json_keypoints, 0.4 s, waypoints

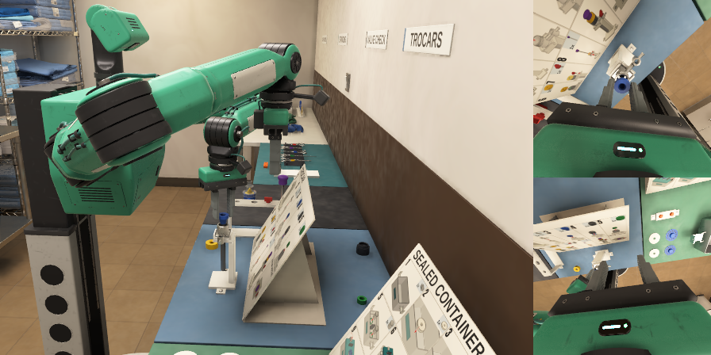R 487 -261 373, 0 0 -100, 0 -100 0, 55. L 360 -121 200, 0 0 -100, -87 -50 0, 28. Base. Camera 487 -1124 623, -2 95 -31, 100 3 2
{"right": {"points": [487.3, -260.2, 492.8, 487.5, -223.2, 372.6, 487.5, -298.3, 373.0]}, "left": {"points": [360.6, -120.7, 320.1, 339.5, -132.5, 200.2, 381.0, -108.6, 200.1]}, "base": [0.0, 0.0, 0.000]}

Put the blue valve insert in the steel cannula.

{"right": {"points": [487.3, -259.8, 492.8, 487.5, -223.0, 372.6, 487.6, -298.1, 373.1]}, "left": {"points": [360.1, -120.4, 301.3, 351.1, -125.3, 181.3, 368.4, -115.3, 181.3]}, "base": [-0.1, 0.0, 0.000]}
